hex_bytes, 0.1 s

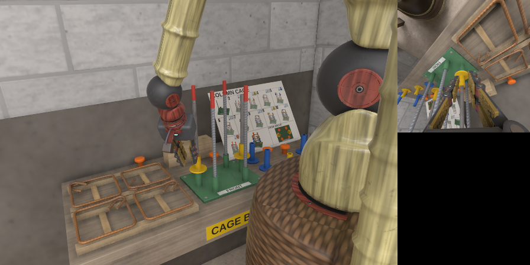R -52 364 762, 12 85 51, -97 1 23, 24. Base. Camera 518, -2 35 94, 100 5 0

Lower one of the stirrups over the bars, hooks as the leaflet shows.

81B8E089486990D818E11800800800
